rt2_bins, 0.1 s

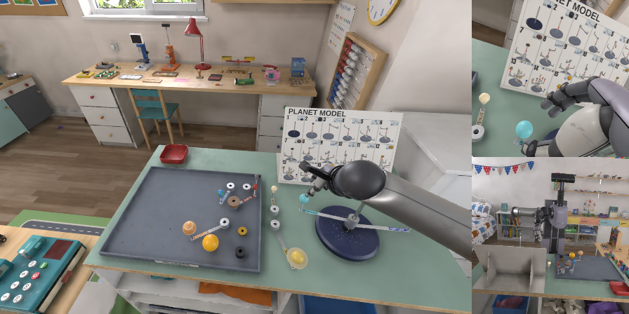R 471 -267 1010, 24 29 -93, 76 -65 -1, 39, tips 13 13 105, 20 65 105, 5 65 105, -8 34 55. Base. Head -8 41. Camera 133 -14 1438, 75 -10 -65, -14 -99 0

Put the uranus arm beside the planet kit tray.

0 124 109 138 128 127 150 130 128 128 128 128 128 128 128 128 128 128 128 128 128 128 128 128 128
